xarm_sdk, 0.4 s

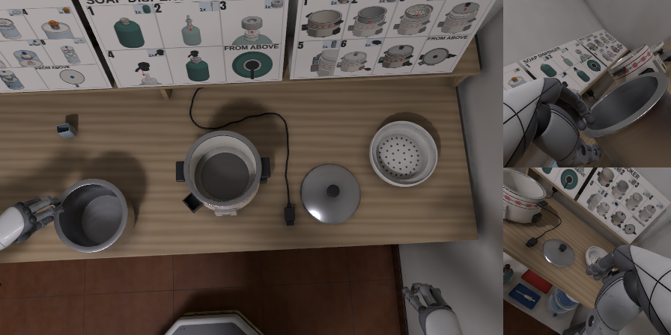R 327 -502 1074, 0 0 -100, 100 0 0, 104, tips 9 -10 133, 25 112 135, 7 113 135, -11 113 131. L 607 300 930, 35 -42 -84, -53 64 -55, 30, tips 15 -28 134, 25 -74 135, 7 -74 135, -11 -43 72. Base. Camera 467 -174 2018, 21 -2 -98, -6 -100 0
right.set_servo_cartesian([327.4, -502.0, 1074.4, -179.8, 0.0, 90.0])
right.set_gripper_position(850)
right.move_thumb(8.8, -9.9, 133.1)
right.move_index(24.9, 112.3, 134.9)
right.move_middle(6.5, 112.7, 135.3)
right.move_ring(-11.4, 113.1, 131.3)
left.set_servo_cartesian([606.9, 300.4, 929.8, -146.9, 0.2, -140.2])
left.set_gripper_position(245)
left.move_thumb(14.8, -27.7, 134.2)
left.move_index(25.3, -73.5, 135.3)
left.move_middle(6.5, -74.1, 135.3)
left.move_ring(-10.6, -43.4, 71.5)
base.move(0.0, 0.0, 0.0)

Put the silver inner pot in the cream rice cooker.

right.set_servo_cartesian([326.9, -502.0, 1074.8, -179.8, -0.1, 90.0])
right.move_index(24.9, 112.2, 134.9)
right.move_ring(-11.4, 113.0, 131.4)
left.set_servo_cartesian([570.4, 306.8, 973.2, -147.0, -0.1, -140.2])
left.set_gripper_position(246)
left.move_thumb(14.5, -27.5, 134.2)
left.move_index(25.1, -73.6, 135.7)
left.move_middle(6.5, -73.9, 135.3)
left.move_ring(-10.6, -43.0, 71.3)
base.move(-0.1, 0.0, 0.0)
